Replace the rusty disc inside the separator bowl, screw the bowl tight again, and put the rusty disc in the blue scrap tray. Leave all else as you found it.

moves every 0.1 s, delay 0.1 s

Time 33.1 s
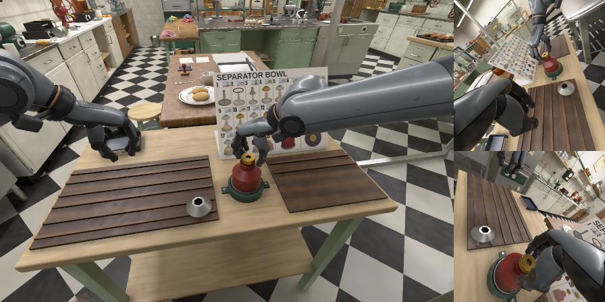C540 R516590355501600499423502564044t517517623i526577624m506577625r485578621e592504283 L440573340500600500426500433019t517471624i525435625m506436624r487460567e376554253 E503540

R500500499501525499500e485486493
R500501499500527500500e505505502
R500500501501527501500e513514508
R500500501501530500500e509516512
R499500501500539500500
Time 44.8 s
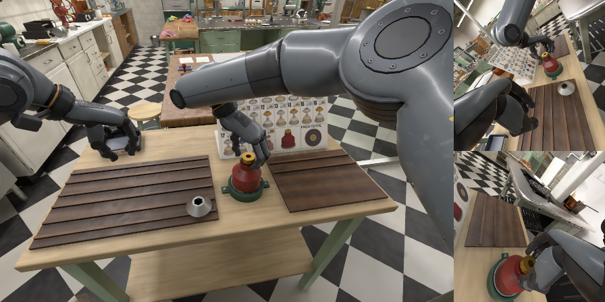C540 R515590356501600499588498452044t517516623i526577625m506577624r485577621e542514300 L440573340500600500426500433019t517471624i525435625m506436624r487460567e376553253 E503540

R500500500500494500500t500512500i499488500m500489500r501488500
R500500500500489500500t500505500i500495500m500495500r500495500
R499500500500480501500t500507499i500497499m500500499r500499500
R498500499500471501500t502522494i499490497m500496498
R499500499500461500500t503536486i499481493m500491496e513477488
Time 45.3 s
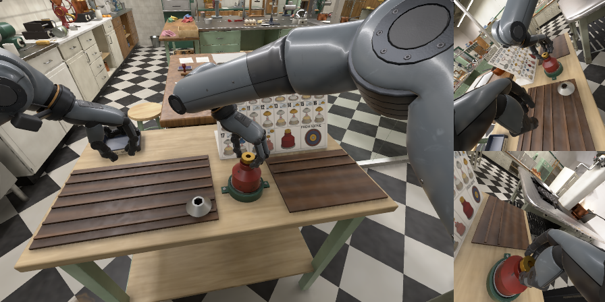C540 R515590356501600499595499469032t517523623i526571625m506572625r485569621e544511299 L440573340500600500426500433019t517471624i525435625m506436624r487460567e376554253 E503540

R500500499500453500500t503535485i498480493m500489496
R500499498500450500500t504537484i498477492m500485495r500498499
R502499497500449500500m500484496r500496499e534479484
R503499497499449501500t504535485
R503499497499450500500i498478493e543489484
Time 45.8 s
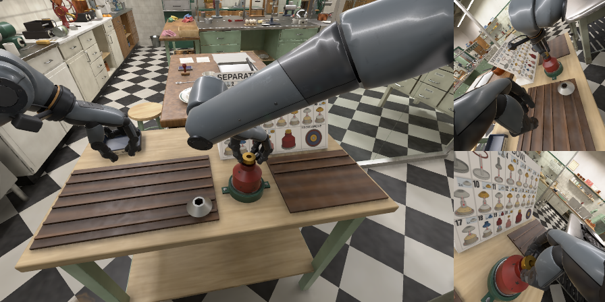C540 R514590356502600500585499553027t517527623i526569624m506573624r486568621e557500292 L440573340500600500426500433019t517471624i525435625m506436624r487460567e376554253 E503540

R504500498500449500500 L502500500
R504500498499449501500e548500485
R505500499499450501500e547505486
R505500499499450501500e544510487
R505500500499454501500e541517491
